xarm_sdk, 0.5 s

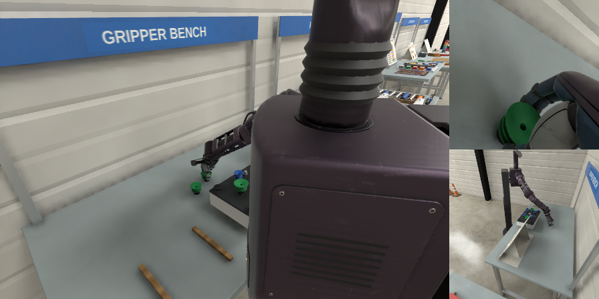R 391 -620 28, 0 0 -100, 49 -87 0, 32, tips 13 16 104, 20 60 105, 5 59 105, -8 34 53, -18 33 48. Base. Camera 101 228 635, 20 -86 -47, -98 -22 -3
arm.set_servo_cartesian([390.5, -620.1, 27.7, 179.8, -0.2, 29.3])
arm.set_gripper_position(333)
arm.move_thumb(12.7, 15.6, 104.2)
arm.move_index(20.0, 60.0, 105.0)
arm.move_middle(5.1, 59.5, 104.8)
arm.move_ring(-8.3, 33.5, 53.3)
arm.move_little(-17.5, 32.7, 48.1)
base.move(0.0, 0.0, 0.0)

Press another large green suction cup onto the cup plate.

arm.set_servo_cartesian([389.6, -618.9, 27.8, 179.8, -0.2, 29.3])
arm.set_gripper_position(136)
arm.move_thumb(13.8, 33.2, 100.3)
arm.move_index(19.0, 49.9, 103.1)
arm.move_middle(4.6, 49.9, 102.1)
arm.move_ring(-8.2, 33.4, 49.3)
arm.move_little(-17.6, 32.8, 44.0)
base.move(0.1, 0.0, 0.0)
